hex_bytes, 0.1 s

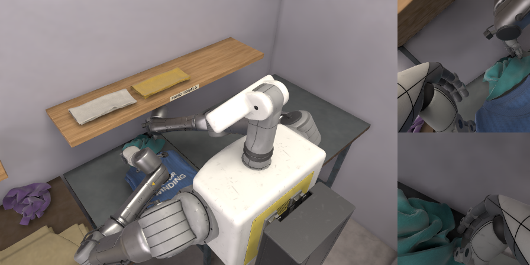R -241 1110 1194, 4 100 -7, -48 8 87, 25, tips 15 30 134, 25 72 135, 7 71 135, -11 72 131. L -271 981 876, -16 97 20, 61 26 -75, 43, tips 14 -21 134, 25 -81 135, 6 -80 135, -11 -81 132. Base. Camera 1139, 0 67 74, 100 0 0

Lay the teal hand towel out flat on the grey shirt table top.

7FE7F97FA800800800C05800800800800800800800800800800800800800800800800800800946800800800800800800800800800800800800800800800
